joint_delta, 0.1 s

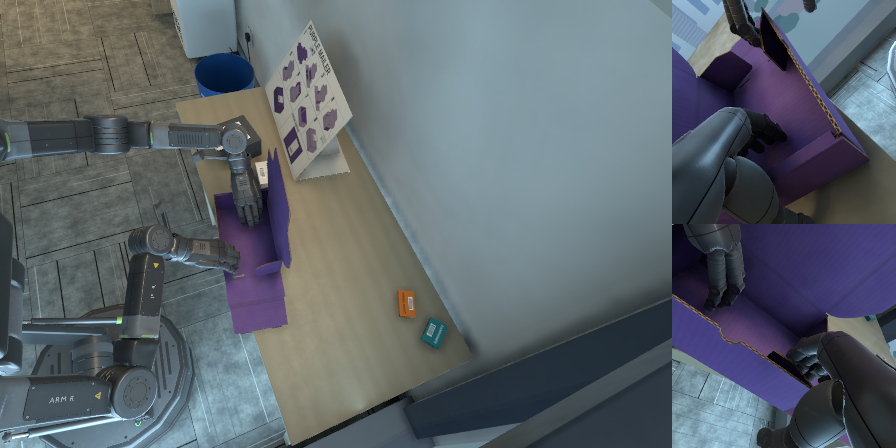R joints 39 4 -68 96 -3 -93 72, 439 59 831, 10 0 -100, 99 -8 10, 64, tips 15 8 124, 21 88 125, 4 87 125, -13 87 122, -28 89 109. L joints 51 28 -43 54 82 -79 -86, 542 226 799, 6 4 -100, 3 100 5, 86, tips 15 3 124, 21 -95 126, 3 -102 125, -13 -97 122, -27 -96 107. Torso joints 325. Base. Camera 460 -434 1862, 27 44 -86, 94 -30 14

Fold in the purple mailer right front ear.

R505495489500500493509499t500499500i501499501m500499500r500500500 L497494481496472512511499t500499500i501500500m500501501r500500500l500499500 T499 B500500500
